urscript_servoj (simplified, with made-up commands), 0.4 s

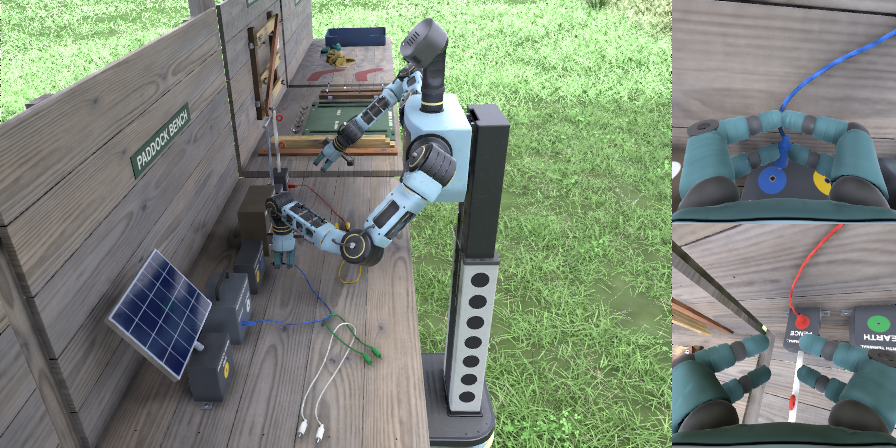R joints 38 101 -70 134 21 -56 -8, 421 -445 145, 61 -35 -71, 32 93 -18, 25, tips 19 -20 109, 19 21 109, -19 21 109, -19 -21 110. L joints 37 16 -46 84 36 -100 -46, 488 103 34, 1 0 -100, -4 100 0, 0, tips 19 3 109, 19 -8 109, -19 -11 107, -19 11 107. Torso joints 786. Base. Camera 233 1498 977, 6 -87 -49, -100 -5 -4
right: servoj([0.6702, 1.7657, -1.2171, 2.3400, 0.3744, -0.9784, -0.1355])
right: rq_move(198)
right: set_thumb([0.019, -0.020, 0.109])
right: set_index([0.019, 0.021, 0.109])
right: set_middle([-0.019, 0.021, 0.109])
right: set_ring([-0.019, -0.021, 0.110])
left: servoj([0.6468, 0.2801, -0.7956, 1.4672, 0.6327, -1.7499, -0.8058])
left: rq_move(255)
left: set_thumb([0.019, 0.003, 0.109])
left: set_index([0.019, -0.008, 0.109])
left: set_middle([-0.019, -0.011, 0.107])
left: set_ring([-0.019, 0.011, 0.107])
set_torso([0.786])
set_base([0.000, 0.000, 0.0000])

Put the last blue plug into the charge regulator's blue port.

right: servoj([0.6703, 1.7659, -1.2172, 2.3418, 0.3732, -0.9800, -0.1345])
right: set_ring([-0.019, -0.022, 0.110])
left: servoj([0.6940, 0.2059, -0.7960, 1.3313, 0.5995, -1.7091, -0.7562])
left: set_thumb([0.019, -0.012, 0.091])
left: set_index([0.019, 0.016, 0.082])
left: set_middle([-0.019, 0.010, 0.087])
left: set_ring([-0.019, -0.010, 0.086])
set_base([0.000, 0.000, 0.0001])
